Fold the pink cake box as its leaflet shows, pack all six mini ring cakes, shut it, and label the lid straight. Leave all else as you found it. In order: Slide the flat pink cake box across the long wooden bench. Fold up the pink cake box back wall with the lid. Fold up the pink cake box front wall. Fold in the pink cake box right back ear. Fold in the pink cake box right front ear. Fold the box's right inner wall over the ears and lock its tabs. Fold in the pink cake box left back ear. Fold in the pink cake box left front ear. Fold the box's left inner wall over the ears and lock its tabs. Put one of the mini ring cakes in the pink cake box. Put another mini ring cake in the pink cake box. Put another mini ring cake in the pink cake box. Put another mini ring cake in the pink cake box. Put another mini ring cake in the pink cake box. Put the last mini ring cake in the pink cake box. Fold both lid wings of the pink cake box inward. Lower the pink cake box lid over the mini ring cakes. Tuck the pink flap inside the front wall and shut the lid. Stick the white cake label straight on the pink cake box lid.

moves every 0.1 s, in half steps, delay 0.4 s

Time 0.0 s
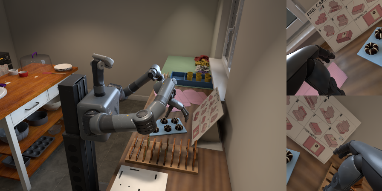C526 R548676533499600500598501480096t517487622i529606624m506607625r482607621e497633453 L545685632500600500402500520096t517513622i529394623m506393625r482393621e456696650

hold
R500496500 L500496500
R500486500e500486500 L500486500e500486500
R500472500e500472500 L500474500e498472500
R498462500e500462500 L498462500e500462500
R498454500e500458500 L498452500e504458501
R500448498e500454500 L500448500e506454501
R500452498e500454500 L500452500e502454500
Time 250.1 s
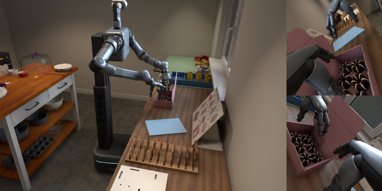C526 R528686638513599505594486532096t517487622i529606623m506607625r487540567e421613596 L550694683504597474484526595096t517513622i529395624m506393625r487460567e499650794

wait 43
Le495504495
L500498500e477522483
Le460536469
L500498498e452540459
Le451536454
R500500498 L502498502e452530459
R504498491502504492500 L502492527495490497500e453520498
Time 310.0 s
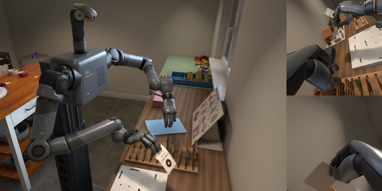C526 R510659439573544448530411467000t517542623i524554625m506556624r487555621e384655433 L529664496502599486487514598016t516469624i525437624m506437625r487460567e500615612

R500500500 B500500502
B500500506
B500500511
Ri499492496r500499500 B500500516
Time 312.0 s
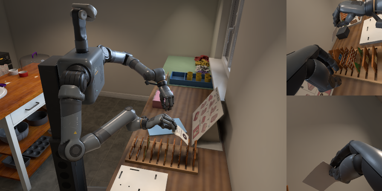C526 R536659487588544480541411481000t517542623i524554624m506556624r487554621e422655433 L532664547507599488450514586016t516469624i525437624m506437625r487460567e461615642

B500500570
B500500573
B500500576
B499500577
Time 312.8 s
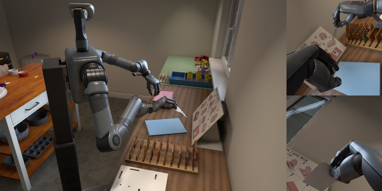C526 R542659546588544518545411499000t517542623i524554624m506556624r487554621e460655449 L513664598511599492419514558016t516469624i525437624m506437625r487460567e408615656

B500500585
B500500586
B500500586
B500500587
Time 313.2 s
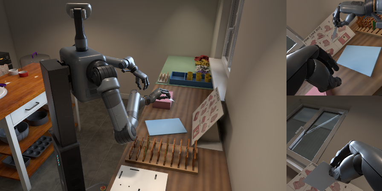C526 R533659579581544539544411510000t517542623i524554624m506556624r487554621e478655466 L492664623513599495408514536016t516469624i525437624m506437625r487460567e376615653

B500500587
B500500587
B500500588
B500500589
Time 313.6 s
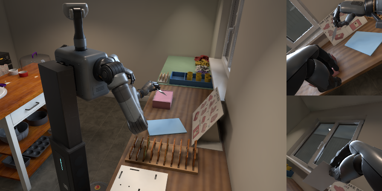C526 R518659608570544557540411520000t517542623i524554624m506556624r487554621e488655482 L468664641513599498402514514016t516469624i525437624m506437625r487460567e352615645

R500500500500498500500 B500500588
B500500586
B500500585
B500500586
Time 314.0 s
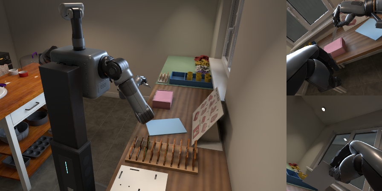C526 R489659638550544575532411531000t517542623i524554624m506556624r487554621e499655512 L432664655513599502402514484016t516469624i525437624m506437625r487460567e317615622

Rt502507497r500499500 B500500585
B500500584
B500500582
B500500580
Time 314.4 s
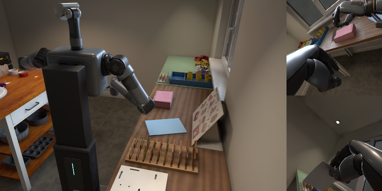C526 R458659657528544585523411539000t517542623i524554624m506556624r487554621e500655537 L398664658512599506410514460016t516469624i525437624m506437625r487460567e295615597

B500500579
R502500498 B500500577
B500500574
B500500572
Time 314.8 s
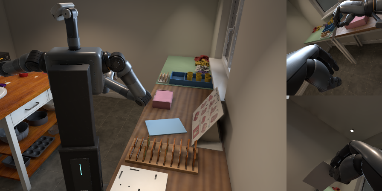C526 R424659666506544590513411543000t517542622i524553624m506555624r487553621e495655561 L366664652511599508422514438016t516469624i525437624m506437625r487460567e282615568

B500500571
B500500568
B500500564
B500500562
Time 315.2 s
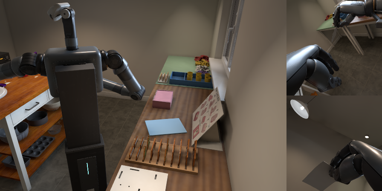C526 R392659667485544589502411545000t517542622i524553624m506555624r487553621e485655581 L338664641508599511439514422016t516469624i525437624m506437625r487460567e276615539

L502500500 B500500559
B500500556
B500500552
B500500549
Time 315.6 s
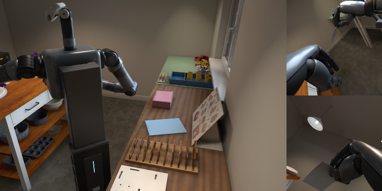C526 R368659663470544585494411545000t517542622i524553624m506555624r487553621e476655593 L319664627506599512453514413016t516469624i525437624m506437625r487460567e276615519

R502498500 B500500546
B500500544
R502500500 B500500540
B500501536
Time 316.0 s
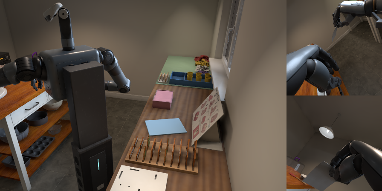C526 R343659654455544578486411543000t517542622i524553624m506555624r487553621e461655607 L303664610504599513470514405016t516469624i525437624m506437625r487460567e280615493

B500501532
L502500502 B500501529
B500501525
R502500500 B500501521
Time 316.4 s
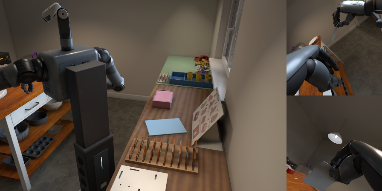C526 R328659646445544571481411541000t517542622i524553624m506555624r487553621e451655614 L293664597502599513482514403016t516469624i525437624m506437625r487460567e286615478

R502500500500502500500 B500501517
B500501513
B500501509
B500501505
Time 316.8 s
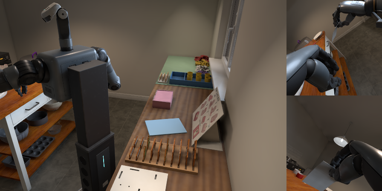C526 R319659639440544567478411539000t517542622i524553624m506555624r487553621e444655617 L288664588501599514490514401016t516469624i525437624m506437625r487460567e290615469

hold
B501501497
B504501491
L500500502 B507500485
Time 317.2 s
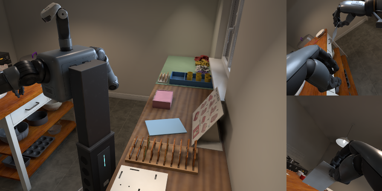C526 R316659637439544565477411539000t517542622i524553624m506555624r487553621e441655618 L286664585501599514493514401016t516469624i525437624m506437625r487460567e292615466

B509500478
R499502504 B512500473
L502500502 B514500469
R502500502 B517500464
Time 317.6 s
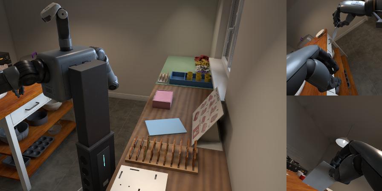C526 R317659639440544566478411539000t517542622i524553624m506555624r487553621e441655618 L286664587501599514492514401016t516469624i525437624m506437625r487460567e290615468

B519500459
L500500502 B521499453
B524499447
B526499443
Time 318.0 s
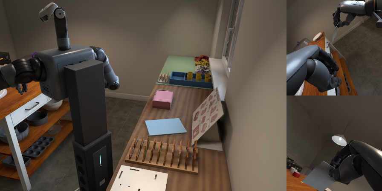C526 R322659650445544571481411541000t517542622i524553624m506555624r487553621e444655619 L287664601502599514484514402016t516469624i525437624m506437625r487460567e280615482

B528498440
R502500502 B530498435
B532498432
L502500502 B534497429
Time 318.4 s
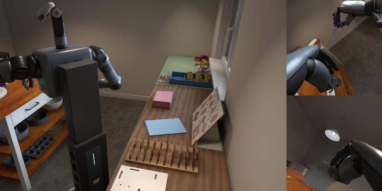C526 R330659664454544577486411543000t517542622i524553624m506555624r487553621e447655618 L289664619504599513472514405016t516469624i525437624m506437625r487460567e271615499

B535497425
R502502502 B537497423
B538496422
B539496419
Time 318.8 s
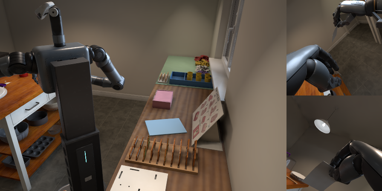C526 R348659686471544585495411545000t517542622i524553624m506555624r487553621e454655617 L299664651507599512453514413016t516469624i525437624m506437625r487460567e255615541

Rt501507498m500495498r500499500 B540496419
B541496420
B542496418
B543495417
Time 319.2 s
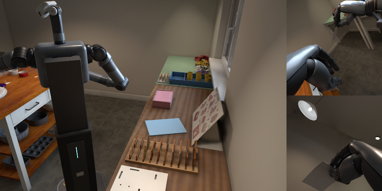C526 R374659706492544589506411545000t517542622i524553624m506555624r487553621e461655614 L319664683509599510434514427016t516469624i525437624m506437625r487460567e249616587

B543495417
R504500499 B543495417
B543496420
B543496420
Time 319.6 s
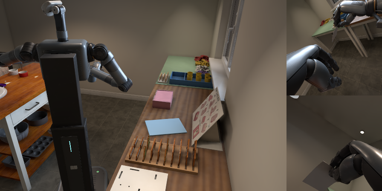C526 R406659720515544589517411542000t517541623i524553624m506555624r487552621e467655609 L347664712511599507417514446016t516469624i525437624m506437625r487460567e255616636

B543496418
B542495417
L502500498 B542495419
B541496421
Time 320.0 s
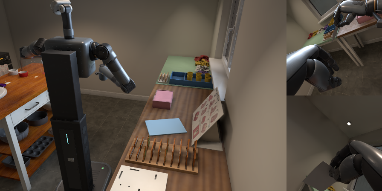C526 R442659725537544582527411536000t517541623i524553624m506555624r487552621e472655603 L383664734513599504406514469016t516469624i525437624m506437625r487460567e274616684

B540496424
B539496425
B539496426
B538496429
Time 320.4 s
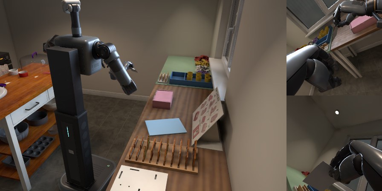C526 R478659721557544569535411528000t517541623i524553624m506555624r487552621e475655595 L423664745514599501401514494016t516469624i525437624m506437625r487460567e305616725

R500500500 B536496432
B534497436
B533497442
B531497445
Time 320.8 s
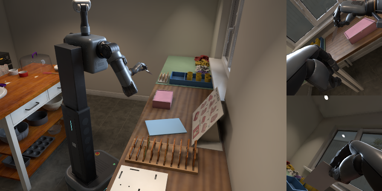C526 R509659709572544553541411518000t517541623i524553624m506555624r487552621e475655588 L461664745513599497403514518016t516469624i525437624m506437625r487460567e342616754

B529498448
B528498452
L498500500 B526498456
B523498459
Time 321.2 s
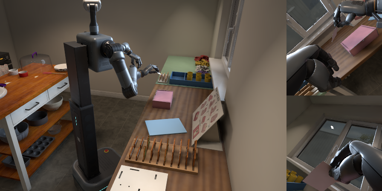C526 R533659693582544537544411509000t517541623i524553624m506555624r487552621e474655581 L493664738512599495409514538016t516469624i525437624m506437625r487460567e379616772

B521499465
B519499470
R498498502 B516499473
B514499475
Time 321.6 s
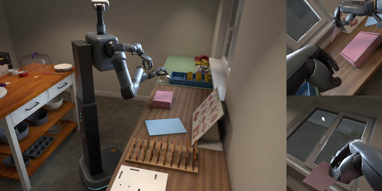C526 R549659678587544523545411502000t517541623i524553624m506555624r487552621e473655576 L517665729511599493416513553016t516469624i525437624m506437625r487460567e409616780

L498498502 B512499478
B510499483
B507499488
R498498502 B504499492
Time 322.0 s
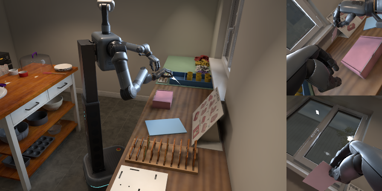C526 R558659667589544515545411498000t517541623i524553624m506555624r487552621e473655574 L531664721511599492422514561016t516469624i525437624m506437625r487460567e429616783

B502499495
R496498501
hold
L500500500
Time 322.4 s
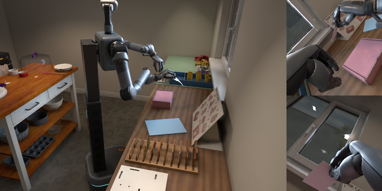C526 R562659663589544511545411496000t517541623i524553624m506555624r487552621e473655573 L537664718510599491424513564016t516469624i525437624m506437625r487460567e437615784

hold
hold
hold
hold
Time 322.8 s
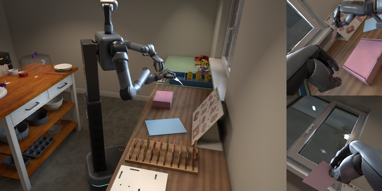C526 R561659663589544511545411496000t517541623i524553624m506555624r487552621e472655573 L537664718510599491424514564016t516469624i525437624m506437625r487460567e438615784

R484522507500508500500 L518516475503514503500 B500500500
R468544514500516500500 L538534449505526505500
R464552517500520500500 L548540439507530506500
R464552517500520500500 L546540438507532504500
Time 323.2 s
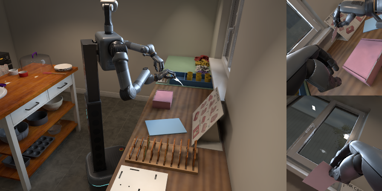C526 R561659662589544511545411496000t517541623i524553624m506555624r487552621e472655573 L537664717510599491424514564016t516469624i525437624m506437625r487460567e438615784

R462550516500520500500 L544538440507532504500
R460550516500520500500 L541536441507530504500
R460550516500518500500 L542536440507530504500
R462550516500518500500 L544538440507530506500
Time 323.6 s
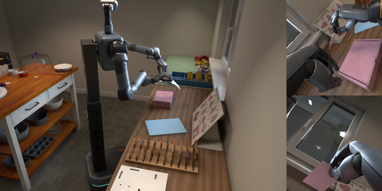C526 R554669665590544499544411490000t517541623i524553624m506555624r487552621e467661583 L546673705505600494440507580016t516469624i525437624m506437625r487460567e456621776

R464550517500520500500e489512553 L544538440507530506500
R466546515500518500500 L541536443505528503500
R479528510500512500500 L524522464504518501500
L506506489
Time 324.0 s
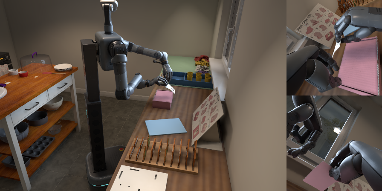C526 R545680668589544486541411483000t517541623i524553624m506555624r487552621e461665594 L556681692500600499460501592016t516469624i525437624m506437625r487460567e473623761

L500498502
hold
hold
hold
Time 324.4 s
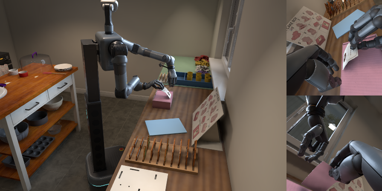C526 R541686670587544477540410479000t517541623i524553624m506555624r487552621e460666601 L561687684498600502473497596016t516469624i525437624m506437625r487460567e482623750

R503502497
R503502497
R502502498
hold
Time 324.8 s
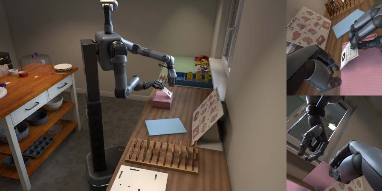C526 R541686670587544478540411480000t517541623i524553624m506555624r487552621e460666601 L561686685498600502473497596016t516469624i525437624m506437625r487460567e482623750

hold
hold
R487502501496498501500 L497502495
R477506503491498502500 L496506491
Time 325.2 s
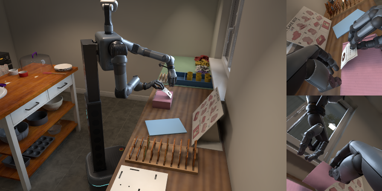C526 R541687670587544478540411480000t517541623i524553624m506555624r487552621e460666601 L561686685498600502473497596016t516469624i525437624m506437625r487460567e482623750

R477512503491498502500 L494506489
R483518502496498499500 L494506489
R487524503498500498500 L497508487
R487526503498500498500 L497508487
R487524503 L496506489
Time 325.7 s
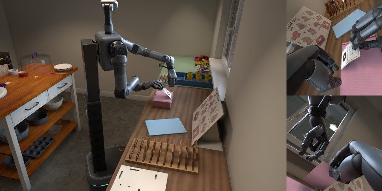C526 R538688670587544477541410484000t517541623i524553624m506555624r487552621e459666601 L561687683498600502473497596016t516469624i525437624m506437625r487460567e482624749

R487522503500500502500 L494506489
R487522503501500504500 L494506489
R489522502503500507500 L494506489
R492522500502500509500 L494506489
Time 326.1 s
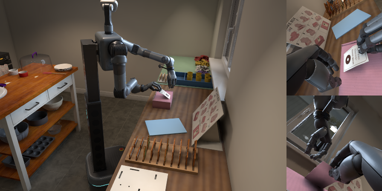C526 R535693671588542476540409485000t517541623i524553624m506555624r487552621e458666602 L560689681498600502473497596016t516469624i525437624m506437625r487460567e482624748

R496520501502500509500e502500502 L496506489
R498512502 L497504493
hold
hold
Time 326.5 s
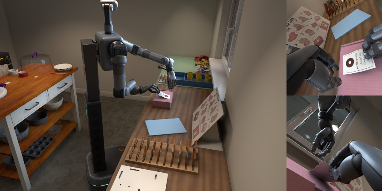C526 R533698671586545477543411484000t517541623i524553624m506555624r487552621e456666604 L559690678498600502473497596016t516469624i525437624m506437625r487460567e482625747

hold
hold
hold
R498498502
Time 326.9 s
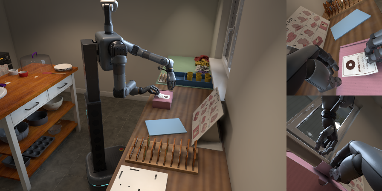C526 R532700672585548477545412484000t517541623i524553624m506555624r487552621e457666604 L558691677498600502473497596016t516469624i525437624m506437625r487460567e482626747

hold
hold
hold
L488520471
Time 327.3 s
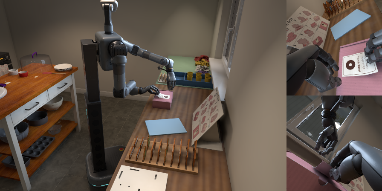C526 R532700672585548477545412484000t517541623i524553624m506555624r487552621e457666604 L558691677498600502473497596016t516469624i525437624m506437625r487460567e482626747

L475540443
L474548443e502518474
L480542461
L488534481
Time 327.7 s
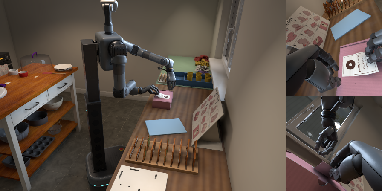C526 R532700672585548477545412484000t517541623i524553624m506554624r487552621e457666604 L558691677498600502473497596016t516469624i525437624m506437625r487460567e482627746

L495528497
L498522500
L500518500
L500518502
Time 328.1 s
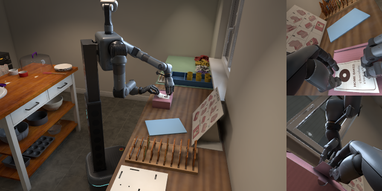C526 R532700672585548477545412484000t517541623i524553624m506554624r487552621e457666604 L553701666498600502473497596016t516469624i525437624m506437625r487460567e482630741

Ri500494498r500499500
hold
Lt501498499i500497501m500497501
Rt501506498i500495498m500497498 Lm500497502
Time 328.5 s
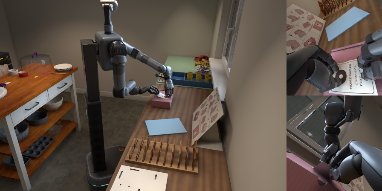C526 R532700672585548477545412484000t517541623i524553624m506554624r487552621e457666604 L553703665499600502473498596016t516471624i525439624m506438624r487460567e482631740

Rt500502499i500498499m500499499 Lt501497499i500496501
Rt500499500i500501500m500501500r500501500 Li500496502
R502500500t500499500i500502500m500502500r500502500 Lt499500500i500495502m500496502
Rt500498500i500502500m500502500r500503500 Lm500495503
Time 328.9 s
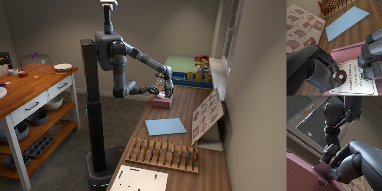C526 R532700672585548477545412484000t517541623i524553624m506554624r487551621e457666604 L553703665499600502473498596015t517470624i525439624m506439623r487460567e482631740

Rt500497500i500503500m500503500r500504500 Li501494502
Rt500494500i501506500m500506500r499507500 Lm500494503
Rt500493500r499509500 Li501493502
Rt500493501i500505501m500504501 Lm500494503
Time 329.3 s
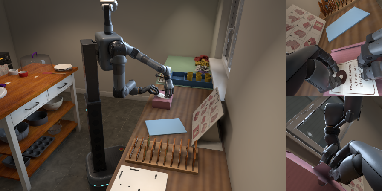C526 R531700672585548477545412484000t517539623i524554624m506556624r487552620e457666604 L553703665499600501473498596013t517468623i525439624m506439624r487460567e482631740

Rt500494500 Li501492502
Lm500493503
R504500499 L493516505
R504498499 L486516507i501491502
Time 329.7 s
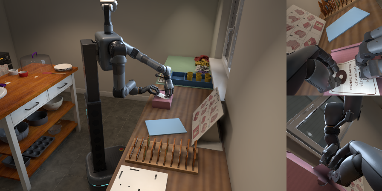C526 R532700672585548477545412484011t517533623i525560624m506561624r486560620e457666604 L553703665499600501473498596014t516469623i525439624m506439624r487460567e481631740

Rt501501500 L480518506m500494503
L476518505
Rt501502501 L476518507
Rt501502501 L476520507i500497500
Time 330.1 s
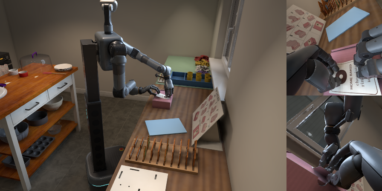C526 R532700672585548477545412484018t516528623i525562625m506562625r486563620e457666604 L553703666500600501473499596016t516469623i525437625m506437625r487460567e481632741

Rt500502501 L476520507i500499500
Rt500502500 L477520509i500501500m500497502
R500502502 Lm500498501
R493502503 L489520506i500503500m500499501
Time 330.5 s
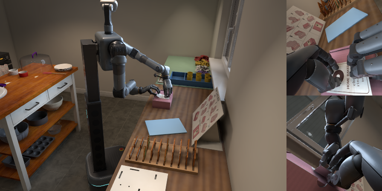C526 R532699672585548477545412484016t517529624i525562625m506562625r486563620e457666604 L550703666500600501472499596019t516469623i525432626m506435625r487460567e479632744

R491500504 Li500504499
R489498504 Li500505499m500500501
R487498505 Li500505499m500499501
R487498505
